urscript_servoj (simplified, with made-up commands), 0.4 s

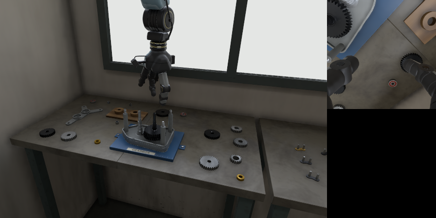R joints -33 66 -5 95 15 20 -57, 635 336 141, -1 1 -100, 27 96 1, 71, tips 0 -48 176, 30 123 159, 0 46 178, -30 125 157. Torso joints 837. Camera 147 -300 463, 57 70 -43, 78 -63 1
servoj([-0.5840, 1.1574, -0.0802, 1.6529, 0.2584, 0.3416, -0.9918])
rq_move(136)
set_thumb([0.000, -0.048, 0.176])
set_index([0.030, 0.123, 0.159])
set_middle([0.000, 0.046, 0.178])
set_ring([-0.030, 0.125, 0.157])
set_torso([0.837])

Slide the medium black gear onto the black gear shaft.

servoj([-0.5591, 1.3376, -0.0277, 1.3335, 0.0995, 0.4654, -1.1922])
set_thumb([0.000, -0.049, 0.176])
set_index([0.030, 0.125, 0.157])
